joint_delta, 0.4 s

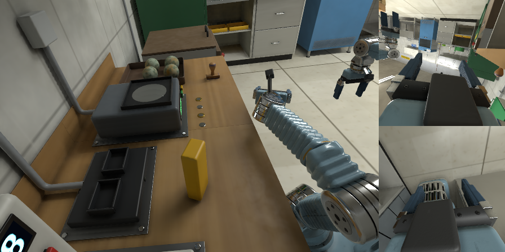R joints -22 24 -14 74 -14 87 11, 537 -203 755, 0 0 -100, 0 -100 0, 94. L joints 19 -38 10 128 55 37 105, 398 216 902, 86 -41 -29, 43 90 1, 94. Torso joints 222. Camera -297 520 1340, 78 3 -63, -4 -99 -10

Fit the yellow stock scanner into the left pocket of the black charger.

R500500499511500490502500 L493501493510505493488500 T515
